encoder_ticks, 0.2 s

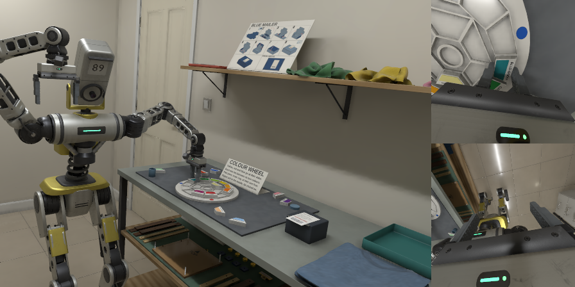R joints -8 144 54 96 -28 108 -132, 283 -189 449, 0 0 -100, 0 -100 0, 110. L joints 69 124 -91 121 -90 69 -95, 176 519 44, 0 1 -100, -100 2 0, 37. Torso joints 383. Base. Camera 1523 -562 598, -73 65 -20, 65 76 9
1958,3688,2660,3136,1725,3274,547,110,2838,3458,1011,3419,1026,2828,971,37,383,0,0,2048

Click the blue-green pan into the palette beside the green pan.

1958,3688,2660,3136,1724,3274,546,110,2842,3455,1015,3413,1033,2838,966,27,384,0,0,2048
